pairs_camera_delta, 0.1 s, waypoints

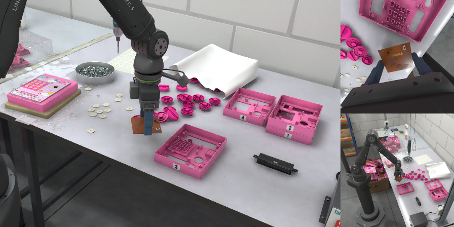R -65 22 1021, -7 86 51, 17 51 -84, 79. Camera 1364, 8 -86 -50

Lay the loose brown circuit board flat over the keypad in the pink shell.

position x=+86 y=+10 z=-8 rotation rx=-2.7 ry=+26.6 rz=+15.6 grip=-34
